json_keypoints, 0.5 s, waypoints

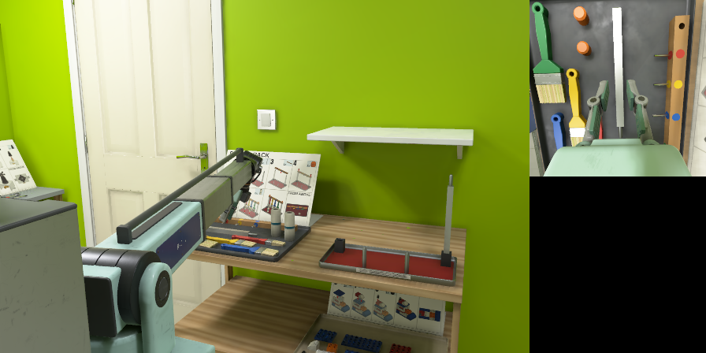R 958 293 869, 0 44 -90, 100 0 0, 29. Base. Camera -466 -503 1337, 89 40 -19, 41 -91 -2
{"arm": {"points": [957.6, 239.6, 976.6, 933.0, 292.9, 869.1, 982.3, 293.0, 869.2]}, "base": [0.0, 0.0, 0.000]}

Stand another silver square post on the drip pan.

{"arm": {"points": [960.8, 258.0, 933.4, 935.7, 312.2, 826.4, 985.0, 312.2, 826.2]}}
